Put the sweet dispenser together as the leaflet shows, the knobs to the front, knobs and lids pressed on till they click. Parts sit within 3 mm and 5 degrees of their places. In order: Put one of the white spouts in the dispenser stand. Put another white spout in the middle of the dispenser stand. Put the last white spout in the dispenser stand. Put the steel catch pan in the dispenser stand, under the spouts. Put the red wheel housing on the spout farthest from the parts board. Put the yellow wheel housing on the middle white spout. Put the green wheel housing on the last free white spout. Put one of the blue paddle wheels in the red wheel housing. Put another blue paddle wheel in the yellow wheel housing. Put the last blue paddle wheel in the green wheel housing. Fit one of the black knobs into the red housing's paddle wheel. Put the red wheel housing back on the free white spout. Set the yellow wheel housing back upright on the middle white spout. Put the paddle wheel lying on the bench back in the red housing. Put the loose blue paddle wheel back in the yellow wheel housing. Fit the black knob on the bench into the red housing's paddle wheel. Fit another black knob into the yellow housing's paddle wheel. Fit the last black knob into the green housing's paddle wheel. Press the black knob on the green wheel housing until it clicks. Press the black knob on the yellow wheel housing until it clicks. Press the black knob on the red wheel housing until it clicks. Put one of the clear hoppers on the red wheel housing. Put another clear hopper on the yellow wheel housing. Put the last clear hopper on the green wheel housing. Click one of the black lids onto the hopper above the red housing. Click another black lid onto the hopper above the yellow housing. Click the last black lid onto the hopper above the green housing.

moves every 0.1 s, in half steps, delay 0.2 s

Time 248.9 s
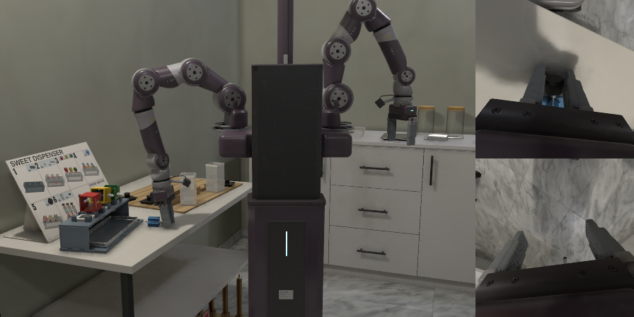C511 R644580720500600500463500593094e605465722 L439651710515599497481500402031e422525710

L503480503
L503462503
L503452503
L501450504501500499500
L502458514507502496500
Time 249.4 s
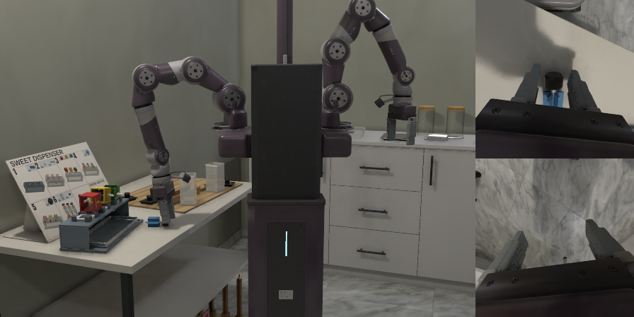C511 R644580720500600500463500593094e605465722 L439644710514599497481500402045e423518710

L500466527514506492523
L490468536522512491500
L478462535524518494500
L460456521520524501500
L447452505511530506500
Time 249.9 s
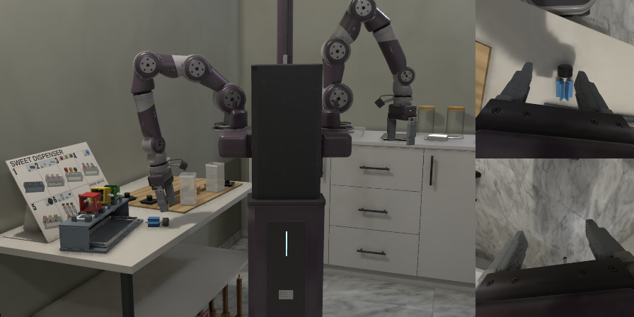C511 R644580720500600500463500593094e605465722 L436634716520598509473514405068e424508711

L444454495505534509500
L444456487501536510500
L447460481498536510500
L450462478494536508500
L451464474491536508500
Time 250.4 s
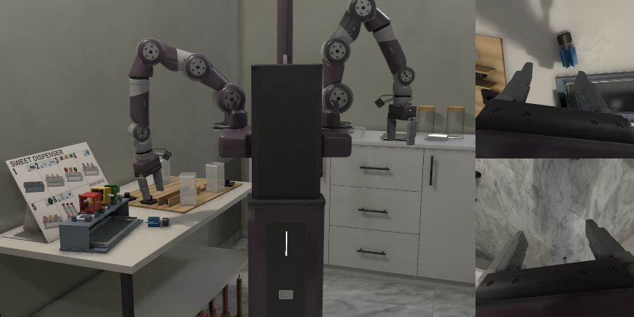C511 R644580720500600500463500593094e605465722 L422623714516598509445516418068e427498713

L454464471490536507500
L457468469488534505500
L457468466486534505500
L456470464483532505500
L457470463481532504500
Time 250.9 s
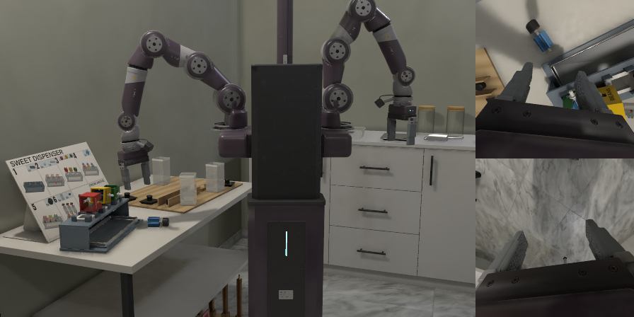C511 R644580720500600500463500593094e605465722 L410614706511599496421506439068e430493714

L457474463480532502500
L460476463480532502500
L460478463479530503500
L459478462477530502500
L459480462476530501500
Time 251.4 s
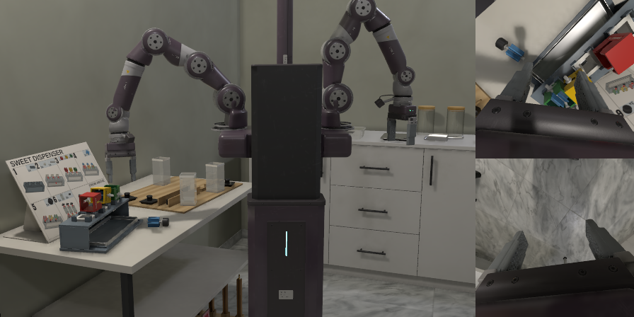C511 R644580720500600500463500593094e605465722 L399608696504597477407495464068e431491716

L460484463476530501500
L462488465477528499500
L460492466476528498500
L463498469476528498500
L464506470476528495500
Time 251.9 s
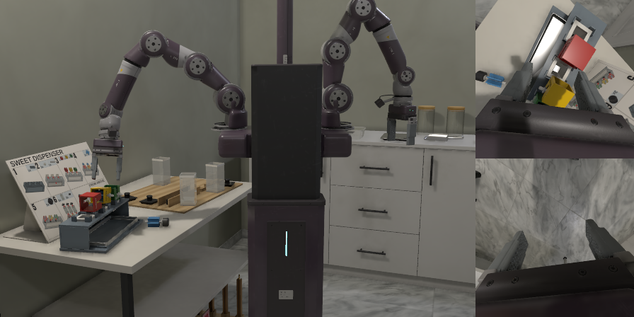C511 R644580720500600500463500593094e605465722 L388604686496590458401492492068e428494717

L471516475478528494500
L477524478479526492500
L486530485486520494500
L495530494493512496500
L500520500496504498500
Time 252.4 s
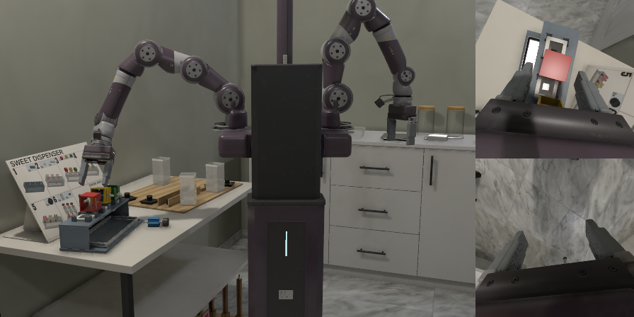C511 R644580720500600500463500593094e605465722 L380609679490582444401499516068e423503717

hold
hold
hold
hold
L501508499497504500500
L502520496496508501500
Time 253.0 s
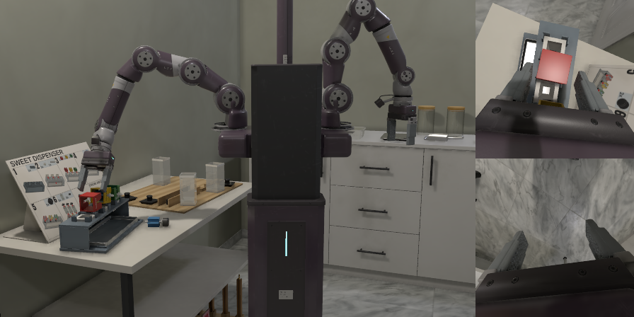C511 R644580720500600500463500593094e605465722 L380612679489581443402500518068e422505717

L502530496496508501500
L501534499499506501500
L501530501
L501524501
L501516501
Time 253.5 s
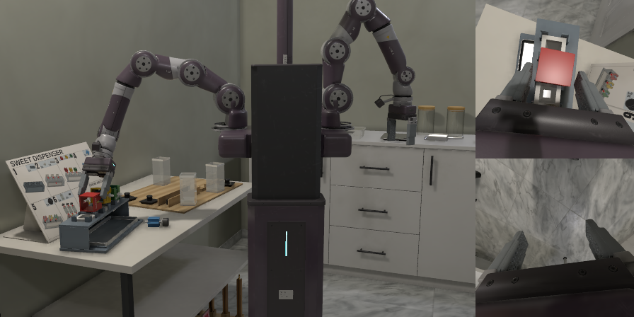C511 R644580720500600500463500593094e605465722 L380619678486580442403500523068e420511717

L504512502
L501504501
hold
hold
hold
